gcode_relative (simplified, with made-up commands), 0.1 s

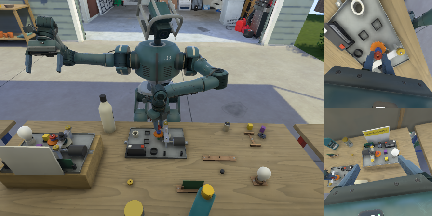R 426 -467 408, 72 7 -69, 10 -100 0, 110. L 440 17 103, -1 0 -100, -66 75 0, 23. Base. Camera 1108 22 743, -79 1 -61, 0 100 2

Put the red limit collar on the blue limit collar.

T2 G91 G1 X-0.2 Y-0.1 Z-4.1 A0.0 B0.0 C0.0 S18.9
